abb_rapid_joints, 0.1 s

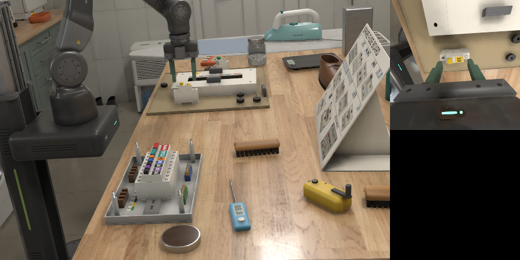R joints -28 26 108 0 46 -63, 417 118 961, 0 0 -100, 100 1 0, 57. Torso joints 481. Base. Camera 652 -1546 1460, -12 92 -38, 99 9 -10
MoveAbsJ [-28.3,26.0,107.6,0.1,46.4,-62.6], vmax, fine, tool0;
g_MoveTo 57.0;
Set_torso [480.6];
Set_base [0.0,0.0,0.0];

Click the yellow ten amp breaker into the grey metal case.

MoveAbsJ [-28.3,28.6,108.7,0.1,42.8,-62.6], vmax, fine, tool0;
Set_base [0.0,0.1,0.0];
